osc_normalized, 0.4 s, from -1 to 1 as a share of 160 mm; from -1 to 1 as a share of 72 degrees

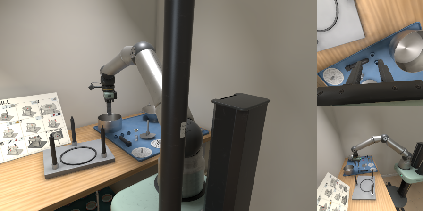R 685 -96 175, 0 0 -100, 92 -38 0, 36. Base. Camera -353 437 567, 72 -63 -29, -65 -76 2

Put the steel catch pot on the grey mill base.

[0.363, -0.256, -0.191, 0.001, 0.002, 0.030, 0.34, 0.000, 0.000, 0.000]
